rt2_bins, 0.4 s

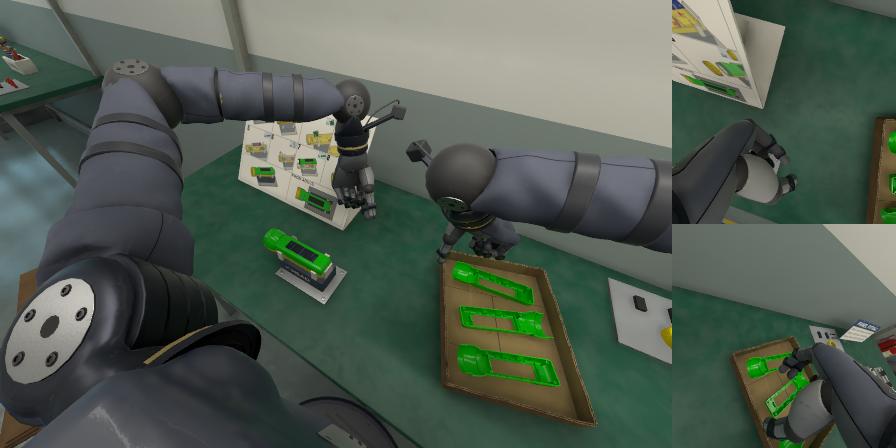R 461 29 174, -4 0 -100, 84 -54 -4, 60, tips 15 9 125, 24 84 126, 6 84 125, -10 40 66, -21 39 59. L 462 220 152, -40 -67 -63, -33 -54 78, 5, tips 15 -33 125, 16 -61 125, 6 -44 74, -10 -41 66, -21 -39 59. Base. Head 37 48. Camera 113 48 544, 53 40 -74, 60 -80 0

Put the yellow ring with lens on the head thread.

0 128 128 128 128 128 128 93 128 128 128 128 128 128 128 128 128 128 128 128 128 128 128 128 128 128 128 128 128 243 128 128 128 128 128 128 128 128 128 128 128 128 128 128 128 128 128 75 128 128
